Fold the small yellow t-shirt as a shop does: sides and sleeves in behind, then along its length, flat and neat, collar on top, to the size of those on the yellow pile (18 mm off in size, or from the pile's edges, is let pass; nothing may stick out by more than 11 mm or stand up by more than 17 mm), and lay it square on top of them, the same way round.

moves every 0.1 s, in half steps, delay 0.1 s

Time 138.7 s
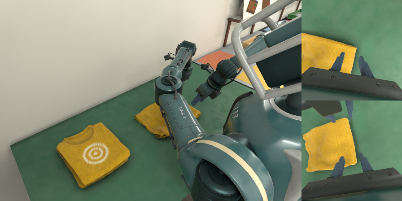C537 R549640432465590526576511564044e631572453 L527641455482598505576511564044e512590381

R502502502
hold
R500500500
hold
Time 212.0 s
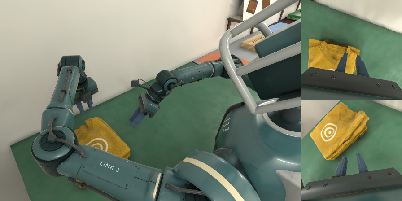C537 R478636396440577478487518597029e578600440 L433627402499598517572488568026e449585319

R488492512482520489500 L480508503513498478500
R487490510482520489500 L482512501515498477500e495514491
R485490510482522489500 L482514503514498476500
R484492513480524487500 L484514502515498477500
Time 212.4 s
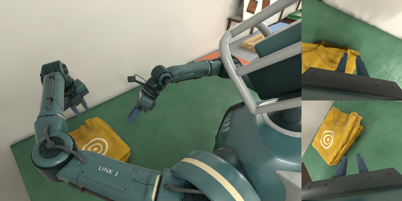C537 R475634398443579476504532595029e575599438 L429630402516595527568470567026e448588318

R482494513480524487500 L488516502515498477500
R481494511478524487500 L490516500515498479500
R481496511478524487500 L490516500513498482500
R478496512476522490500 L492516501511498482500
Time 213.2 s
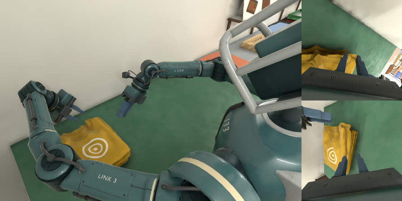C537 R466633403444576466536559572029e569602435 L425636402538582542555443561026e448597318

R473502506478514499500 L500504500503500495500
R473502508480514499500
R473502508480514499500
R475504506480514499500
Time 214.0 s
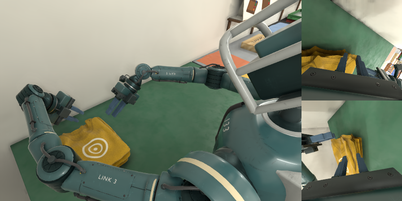C537 R455634406438565457548576544029e564608430 L425636402539581544554441560026e448598318

R484502502488508500500
R488502502490506500500
R490502504494506499500
R494500503496504501500
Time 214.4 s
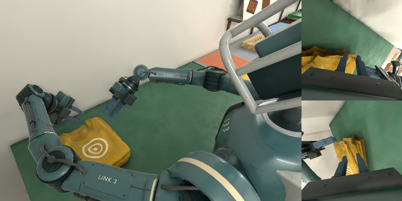C537 R452634406436562455551578536029e562609428 L425636402539581544554441560026e448598318

R496500501
R498500500498500500500
R498500500
hold
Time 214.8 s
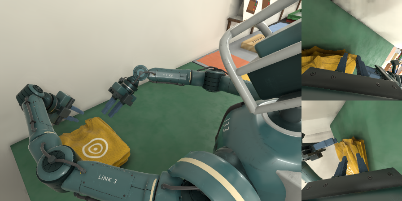C537 R452634407435561454550579535029e562609428 L425636402539581544554441560026e448598318

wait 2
R500500498
R497500496
R495500495
R491498493
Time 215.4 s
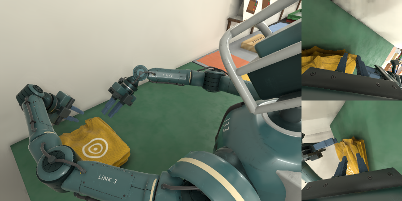C537 R451635406436561454550579535029e561609428 L425636402539581544554441560026e448598318

R491498493
R491500493502500500500
R491502493
R491502491
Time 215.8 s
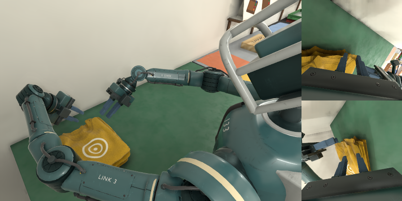C537 R450634405436562455550579535029e559609426 L425636402539581544554441560026e448598318

R493502493
R493502493
R491502493
R491504493
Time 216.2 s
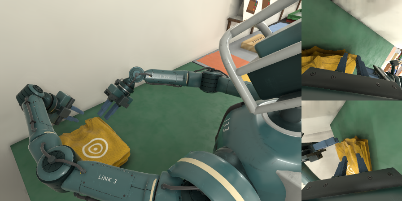C537 R448635403436562455551579535029e557609425 L425636402539581544554441560026e448598318

R491506493
R493506493
R493506493
R493506493
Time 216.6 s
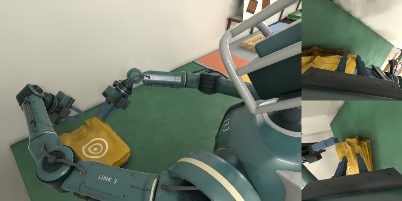C537 R446636402436562455551579535029e556609423 L425636402539581544554441560026e448598318

R493508495
R493508495
R491508495
R491506495
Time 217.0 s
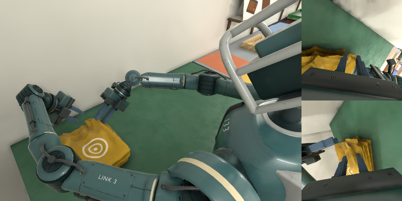C537 R444638400436562455551579535029e554609421 L425636402539581544554441560026e448598318

R495504495
R498504498
hold
hold
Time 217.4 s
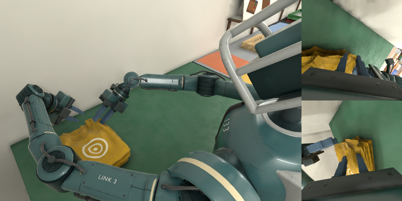C537 R443639400436562455551579535029e553610420 L425636402539581544554441560026e448598318

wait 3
R498502500500502500493
R498504500
R500506498500500500493
R500506498500500500493
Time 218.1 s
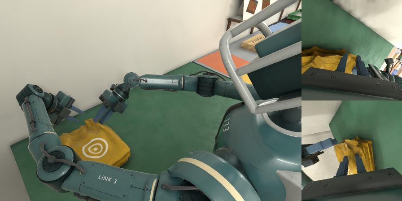C537 R443639400435562455551579535019e553610420 L425636402539581544554441560026e448598318

R500506500500500500493
R500504500500500500494
hold
R500500500500500500497
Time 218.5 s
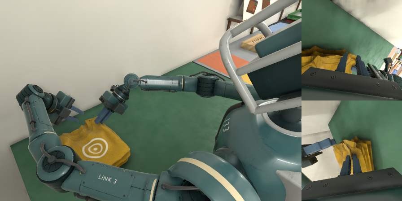C537 R443640400435562455551579535007e553610420 L425636402539581544554441560026e448598318

hold
hold
hold
R500498500500500500497
R500496500
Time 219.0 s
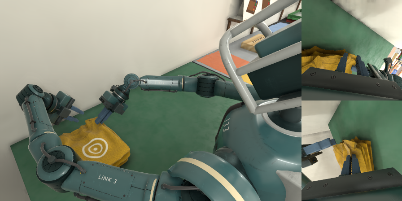C537 R443640399435562455551579535004e553610420 L425636402539581544554441560026e448598318

R500492500
R500490502
R501490504
R503490504
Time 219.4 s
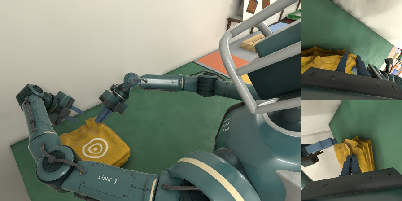C537 R443638400435562455551579535004e553609421 L425636402539581544554441560026e448598318

R503490506
R505490505
R503492504
R502496502
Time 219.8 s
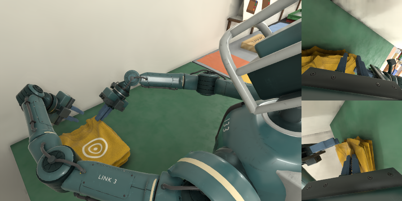C537 R444636401435562455551579535004e554608422 L425636402539581544554441560026e448598318

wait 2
R500500500
hold
L500500500500500500505
L498502500
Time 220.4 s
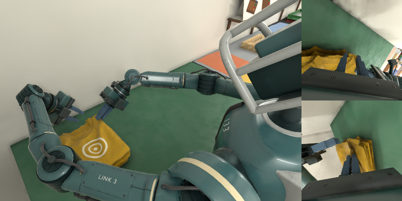C537 R444636401435562455551579535004e554608422 L425636402539581544554441560029e448598318

R502498498500498502500 L498504500
R504496497 L500506498500500500497
R506494497 L500508498
R505494495 L500510500
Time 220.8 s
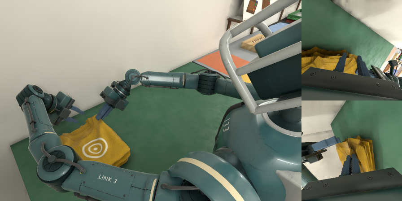C537 R445635400435561455550579536004e555609422 L425637402539581544554441560028e448598318

R503496495 L503512504
R504496497 L505510505
L505510505
R502498500 L505510505
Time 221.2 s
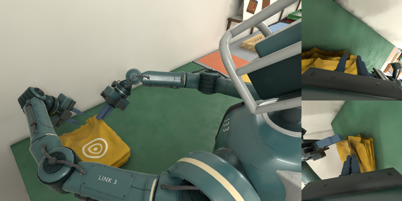C537 R446634400435561455550579536004e556608423 L426639403539581544554441560028e448599318

L505510505
L505510505
L505510503
L505508503
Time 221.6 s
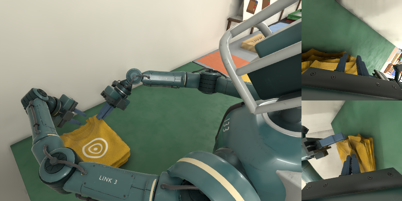C537 R446634400435561455550579536004e556608423 L427641404539581544554441560028e448600318

L505508503
L505508505
L505508503
L506508501
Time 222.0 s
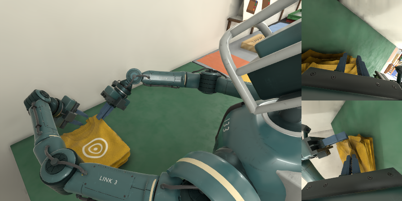C537 R446634400435561455550579536004e556608423 L428643405539581544554441560028e448601319

hold
hold
L500502500
hold
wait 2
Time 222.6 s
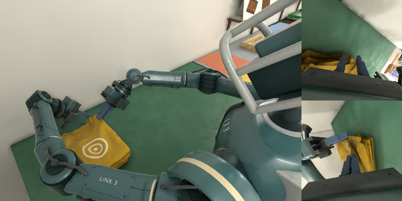C537 R446634400435561455550579536004e556608423 L428644405539581544554441560028e448602318

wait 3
L500502500500500500493
L502502502
L503500504500500500493
L505498503500500500495
L505500503
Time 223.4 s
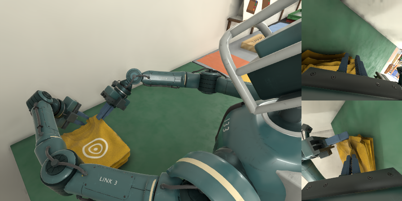C537 R446634400435561455550579536004e556608423 L429644405539581544554441560017e448602318

L505502503
L505504505
L505502505
L505502503
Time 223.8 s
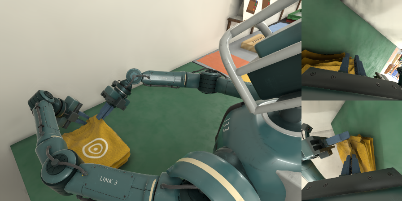C537 R446634400435561455550579536004e556608423 L430645406539581543554441560016e449602319

hold
hold
hold
L500502500500500500494
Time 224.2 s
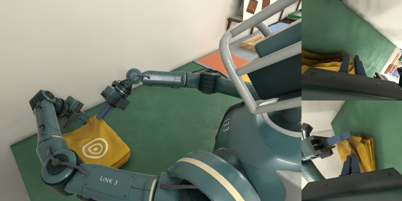C537 R446634400435561455550579536004e556608423 L430645406539581544554441560016e449602319

hold
L500500500500500500496
hold
L500498500500500500497
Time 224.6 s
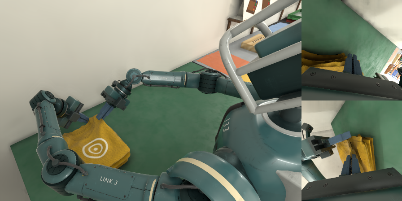C537 R446634400435561455550579536004e556608423 L430645406539581544554441560003e449602319

hold
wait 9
L498500498
L495500497
L495498497
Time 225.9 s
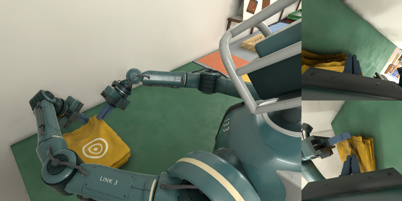C537 R446634400435561455550579536004e556608423 L430645406539581543554441560002e449602319

L493498495e498490498
L493496493
L491496491
L491498493
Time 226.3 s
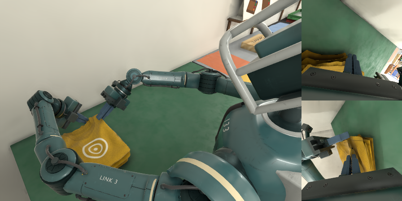C537 R446634400435561455550579536004e556608423 L429644405539581544554441560002e448601318

L491498493
L491498493
L491498491
L491498491
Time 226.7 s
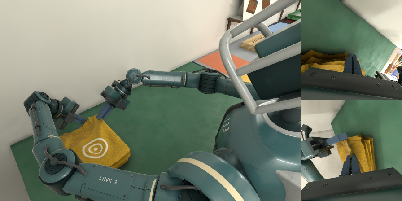C537 R446634400435561455550579536004e556608423 L427644403539581544554441560002e448601318

L493498493
L493500493
L491500491
L491500491
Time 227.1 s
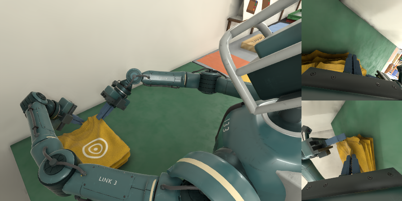C537 R446634400435561455550579536004e556608423 L425643401539581543554441560002e448601317

L491500493
L493502493
L493502493
L493502493
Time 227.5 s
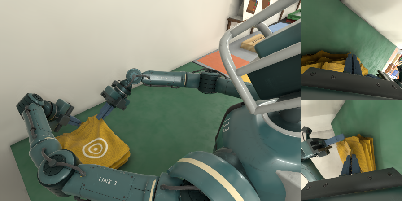C537 R446634400435561455550579536004e556608423 L423644400539581544554441560002e448601317

L495500495
hold
hold
hold
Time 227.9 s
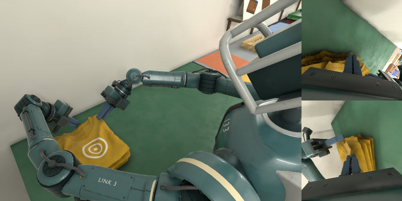C537 R446634400435561455550579536004e556608423 L422644399539581544554441560002e448601317

L498500498500498500500
L497502496500496500500
L495502495500494500500
L495502493498494500500
L495502495
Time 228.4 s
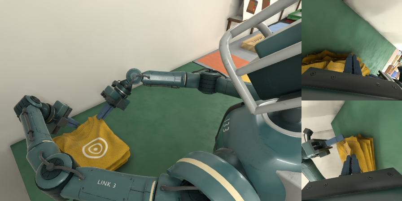C537 R446634400435561455550579536004e556608423 L421644398537581544552442563002e447601314

L497502496500496502500
hold
hold
hold
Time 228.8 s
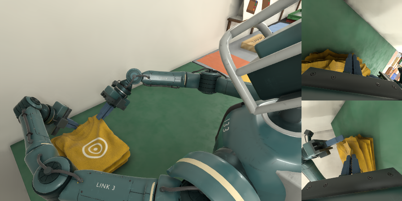C537 R446634400435561455550579536004e556608423 L421644398536582545551442563002e447601313

L500498500498500498520
hold
L500498502
L500498502
L497496505
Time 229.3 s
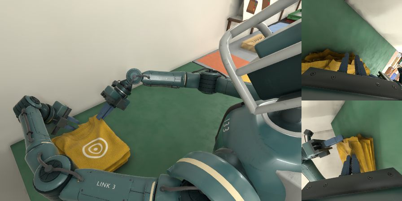C537 R446634400435561455550579536004e556608423 L421644398536582544551443564022e447601314

L495496507
L493496507
L493496507
L493492505
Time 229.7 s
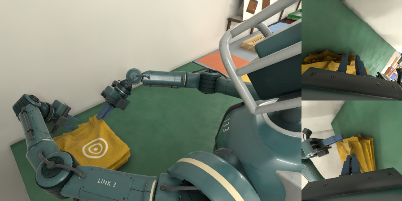C537 R446634400435561455550579536004e556608423 L420643399536582544551443564022e448600317

L492490503
L494490501
L496490499
L497486496498498502500
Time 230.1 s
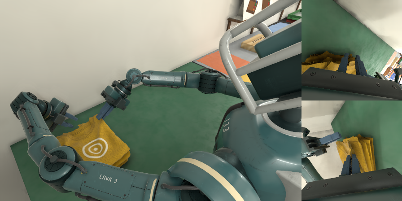C537 R446634400435561455550579536004e556608423 L419641400536582544551443564022e448599319

L497482494498496502500
L495476491498494500500
L492472487498494500500
L491470483498494502500
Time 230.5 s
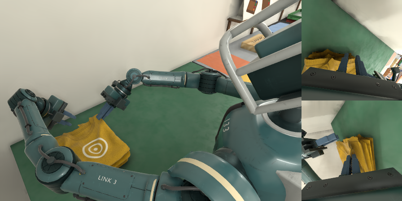C537 R446634400435561455550579536004e556608423 L418637398534583544549444566022e447597316

L490470477498492502500
L485472468500492500500
L484476462504494497500e490490461
L483482454505494495500e491494453
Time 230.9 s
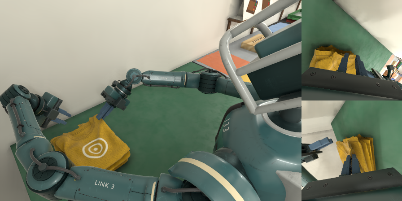C537 R446634400435561455550579536004e556608423 L415631392531583546546444569022e445594309

L482488450507492495500e491500445
L482496446507492495500
L484502446507492495500
L486506452509494495500
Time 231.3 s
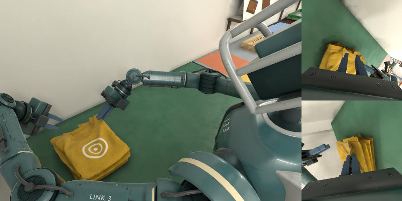C537 R446634400435561455550579536004e556608423 L411629382531580552540440569022e444595296

L489512457511496494500
L494514460511498494500
L497516466509498495500
L498516472509498495500
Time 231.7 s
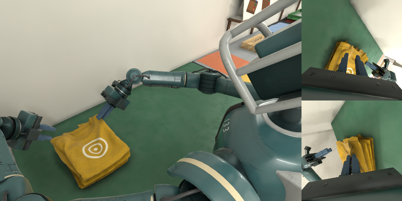C537 R446634400435561455550579536004e556608423 L409631373533574559536433565022e445599287

L498514476507498495500
L499512480505498495500
L500510486506498497500
L500508490
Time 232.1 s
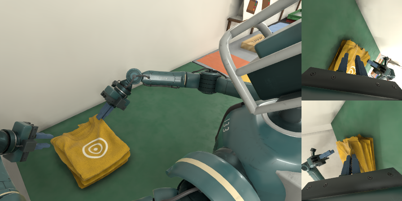C537 R446634400435561455550579536004e556608423 L409634368534570563532428562022e446601282

L499504494502500500500
hold
L500500498
hold
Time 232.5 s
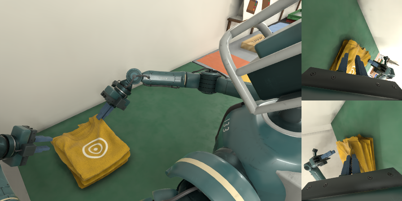C537 R446634400435561455550579536004e556608423 L409635367534569564532427561022e446601281

hold
hold
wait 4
L500502502502500500506
L502502502
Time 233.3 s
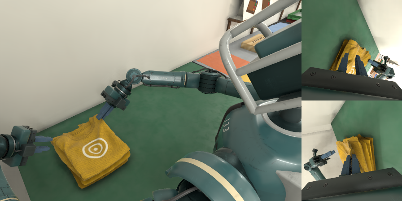C537 R446634400435561455550579536004e556608423 L409635367534568564532427561028e446601281

L502504500
L504504499
L506506501
L507508503
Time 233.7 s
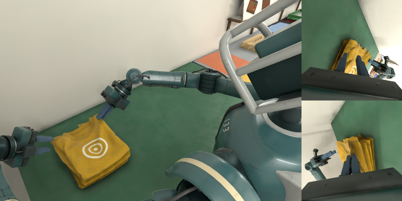C537 R446634400435561455550579536004e556608423 L410636367534568565532427560028e446602280

L506508501
L508510501
L507508503
L507508505
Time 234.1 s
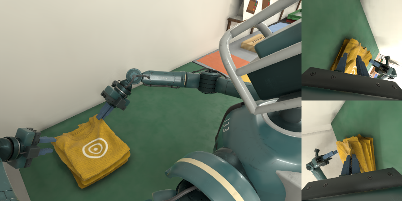C537 R446634400435561455550579536004e556608423 L412638367534568565532427560028e446602279

L507508505
L507508505
L505508505
L505508507
